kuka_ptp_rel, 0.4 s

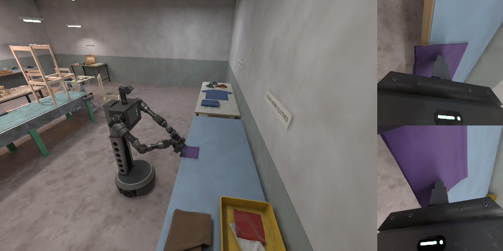R joints 46 13 -44 68 -19 -58 -30, 756 -149 18, 71 1 -70, 70 2 71, 0. L joints 55 -6 -61 48 -10 -59 -20, 753 -18 17, 71 2 -71, 71 2 71, 0. Torso joints 725. Base. Camera 1001 -1484 1180, -13 85 -50, 99 17 2

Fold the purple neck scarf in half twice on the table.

R: PTP_REL {A1 0.03, A2 0.04, A3 0.34, A4 0.52, A5 -0.42, A6 -0.49, A7 0.11}
R: GRIP(0.1)
L: PTP_REL {A1 0.05, A2 0.14, A3 0.21, A4 0.64, A5 -0.22, A6 -0.53, A7 0.02}
SET_base({forward 0.3, left 0.0, turn_left 0.01})
